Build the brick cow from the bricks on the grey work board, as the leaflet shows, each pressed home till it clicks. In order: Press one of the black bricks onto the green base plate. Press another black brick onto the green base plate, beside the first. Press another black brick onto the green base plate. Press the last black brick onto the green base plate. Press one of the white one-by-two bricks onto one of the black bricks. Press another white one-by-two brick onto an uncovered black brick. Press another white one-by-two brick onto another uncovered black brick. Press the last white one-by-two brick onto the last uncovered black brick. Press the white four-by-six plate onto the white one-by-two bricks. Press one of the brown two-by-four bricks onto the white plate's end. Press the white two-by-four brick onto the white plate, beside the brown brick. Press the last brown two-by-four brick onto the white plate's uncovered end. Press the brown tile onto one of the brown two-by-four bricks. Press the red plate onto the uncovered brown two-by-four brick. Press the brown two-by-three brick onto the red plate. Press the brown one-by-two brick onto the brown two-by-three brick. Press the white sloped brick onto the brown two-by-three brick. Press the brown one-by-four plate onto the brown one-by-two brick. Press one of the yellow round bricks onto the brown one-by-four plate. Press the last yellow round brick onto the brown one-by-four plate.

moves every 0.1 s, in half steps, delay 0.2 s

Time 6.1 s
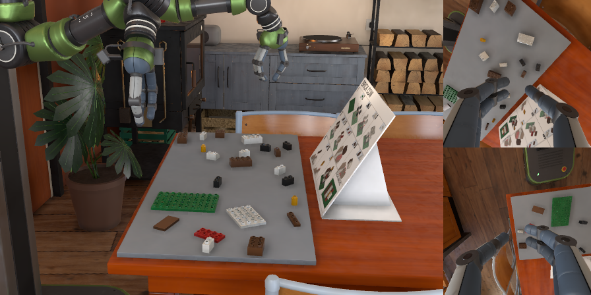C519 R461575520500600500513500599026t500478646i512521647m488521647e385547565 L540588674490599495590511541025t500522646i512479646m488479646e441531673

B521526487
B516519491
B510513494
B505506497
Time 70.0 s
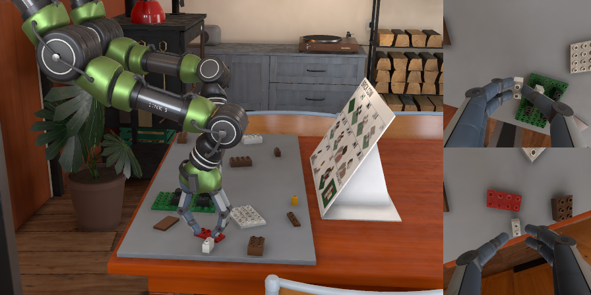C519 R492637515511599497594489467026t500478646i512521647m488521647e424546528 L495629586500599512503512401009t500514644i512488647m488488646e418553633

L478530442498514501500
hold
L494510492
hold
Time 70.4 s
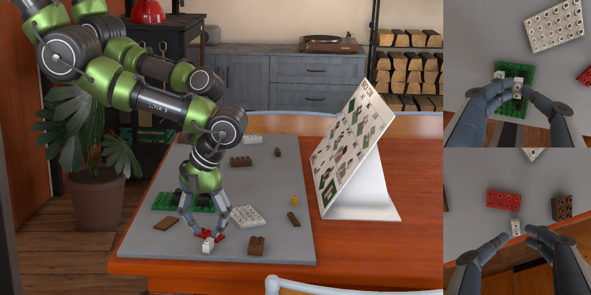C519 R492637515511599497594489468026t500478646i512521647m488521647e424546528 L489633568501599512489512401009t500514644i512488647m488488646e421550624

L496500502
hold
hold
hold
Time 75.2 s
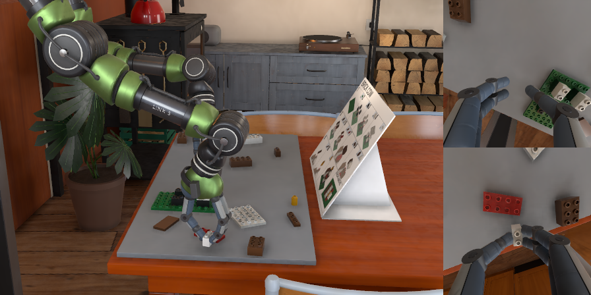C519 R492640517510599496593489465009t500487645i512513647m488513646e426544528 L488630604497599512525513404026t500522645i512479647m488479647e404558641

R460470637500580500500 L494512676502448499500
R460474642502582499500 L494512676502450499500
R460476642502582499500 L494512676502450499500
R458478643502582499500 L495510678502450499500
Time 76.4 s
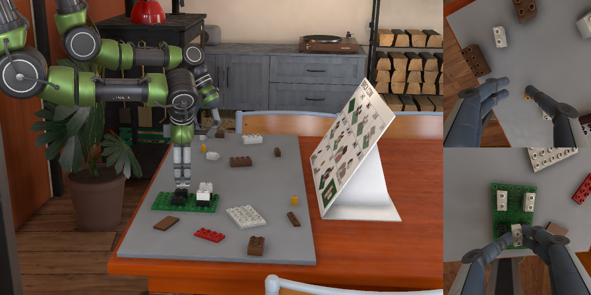C519 R475632576499599487499487401009t500487644i512513647m488513646e394559544 L486635687490599504589511455026t500522645i512479647m488479647e400559656

L497502557
hold
hold
hold
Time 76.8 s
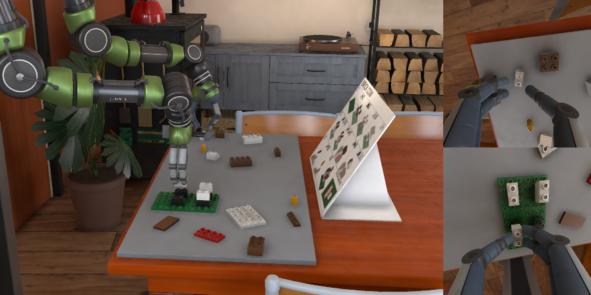C519 R474634581498599488488488402009t500487644i512513647m488513646e392559544 L486637705489599502595511472026t500522645i512479647m488479647e405557662

Rt500527485i500475487m500475488
hold
hold
hold
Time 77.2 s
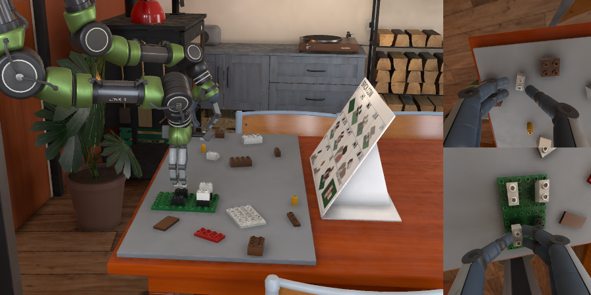C519 R474634581498599488488488402009t500487644i512513647m488513646e392559544 L486637706489599503596511473026t500522645i512479647m488479647e405557663

R500500496 L498498496
hold
hold
L498498496
hold
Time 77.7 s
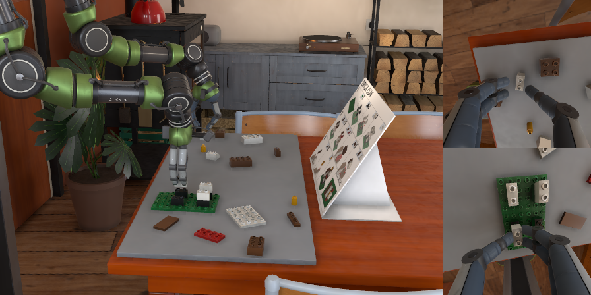C519 R474635581498599488488488402009t500487644i512513646m488513646e392559544 L486637706489599503596511473026t500522645i512479647m488479647e405557662

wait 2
R498502501497500499500
R498506501494502501500
R498510501
R500510500
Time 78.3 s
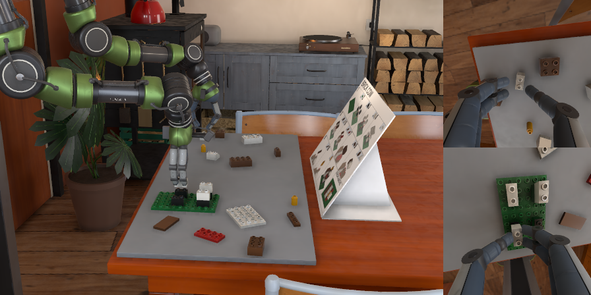C519 R474635581498599487488487402009t500487644i512513646m488513646e393559544 L486637706489599503596511473026t500522645i512479647m488479647e405557662

R499510498
R497512499
R496514497497500499500
R495518498
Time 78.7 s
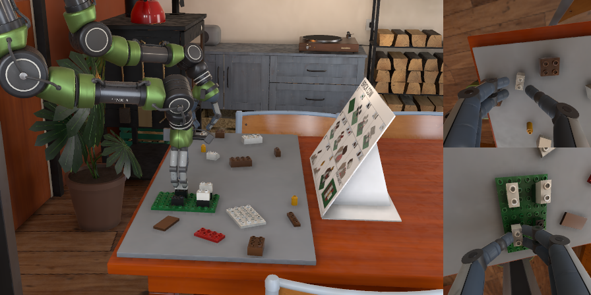C519 R474637581498599485487485402009t500487644i512513646m488513646e394558545 L486637706489599503596511473026t500522645i512479647m488479647e405557662

R493520499t500526485m500475487
R493518499498500501500
R492518497
Rt500525487i500474487
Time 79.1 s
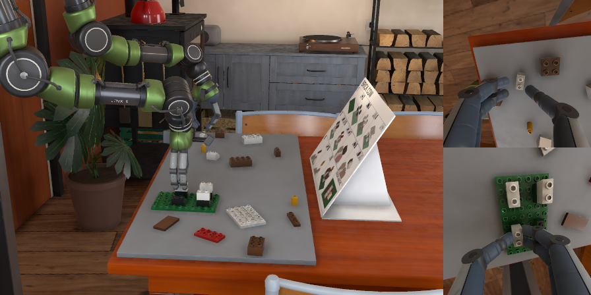C519 R474638581498599484487484402009t500488644i512514646m488514646e394558545 L485637706490599503596511473026t500522645i512479647m488479647e405557662

Rt500527485i500476489m500476489
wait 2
R496508495t500514493i500487495m500487495 L504500498500502500500
R497500495498500501500t500499500i500499500m500499500 L505506497
Rt500498500i500501500m500501500 L505516497
R498500496t500498500i500502500m500502500 L502526499501502502500
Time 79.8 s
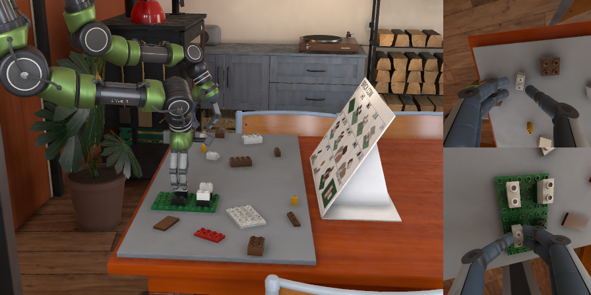C519 R474638581498599484487483402009t500488643i512514646m488514646e394558546 L486637706489599503596511473026t500522645i512479647m488479647e405557662

Rt500498500i500503500m500503500 L499528498
Ri500503500m500503500 L496526497
Rt500499500 L496518497
Rt500499500 L497510499
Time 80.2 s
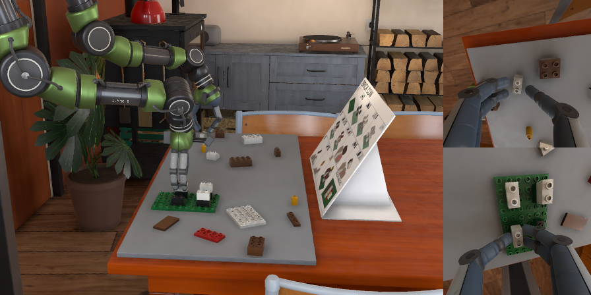C519 R475638581498598483487483402015t500484644i512516646m488516646e394558546 L487640706489599503595512472026t500522645i512479647m488479647e407557664

hold
hold
hold
R497480499t500499500i500501500 L499500498t500496500i500505500m500504500
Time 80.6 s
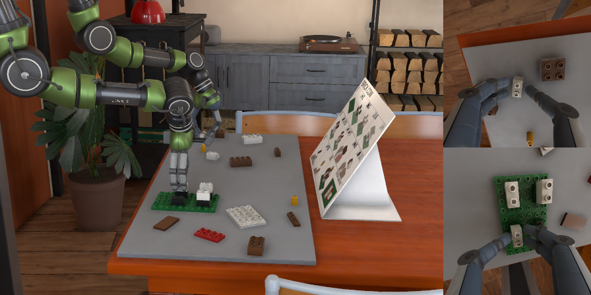C519 R474638581498598483487483402018t500483644i512518646m488519646e394558546 L486643706489599503595512472026t500522645i512479647m488479647e408556664

R499460494500502500500t500498501m500501500 L499502498t500495500m500505500
R500436469502516499500t500497501i500501500 Lt500495500i500506500m500505500
R503424437504534498500t500497501 Lt500495500i500506500m500505500
R504430398508552498500t500498501 Lt500495500i500506500m500505500
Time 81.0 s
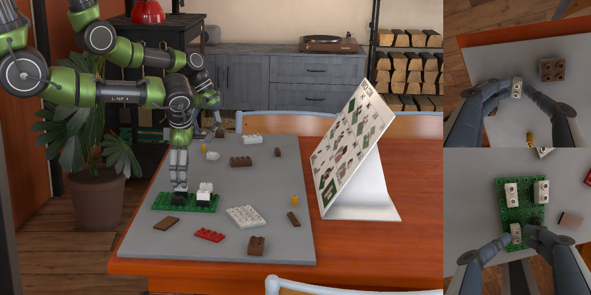C519 R475635581498598483486483402020t500482644i512519647m488519646e394558545 L487643706489599503595512472018t500518645i512483647m488483647e408556664

R506442370510562497500 L496494497t500495500i500506500m500505500
R508456352509568496500 L497478495499502498500t500495498i500505498m500505498
R507462345508570494500 L497460484500506500500t500483492i500514494m500513494
R508464343506572495500 L493452445500518500500t500473484i500522488m500521489
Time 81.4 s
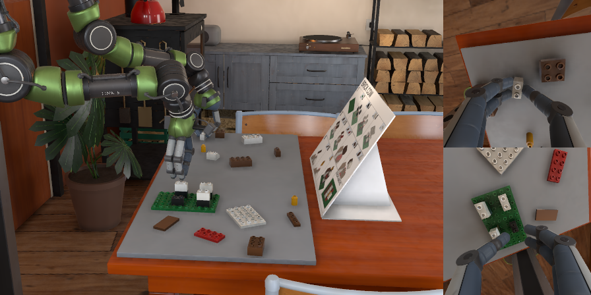C519 R475624566495599488461487409023t500479645i512520647m488520646e387560541 L486643706489599503595512472012t500516646i512487648m488486647e408556664

R508464343505572493500 L487456400500530500500t500471482i500524487m500523488
R507464341505572493500 L482468358500542500500t500471483i500525487m500524488
R507464341505572491500 L481476338500546500500t500472484
R507464345505570491500 L480484330498550501500
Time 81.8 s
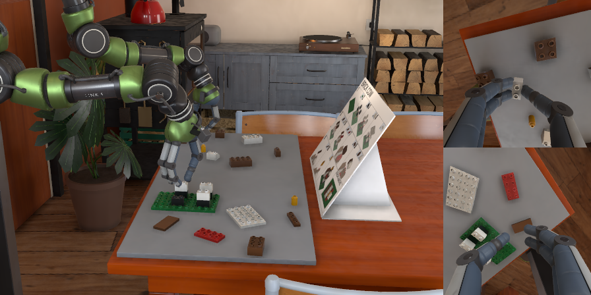C519 R477619542494600495429493430023t500479645i512520647m488520646e382560538 L486637697489599505592512462009t500513644i512487647m488487646e404558660

R505466355503566492500 L479486328498550501500
R505472382501554493500 L480488327498550501500
R503480414499540494500 L480488327497550499500
R501488448500524496500 L480488327497550499500
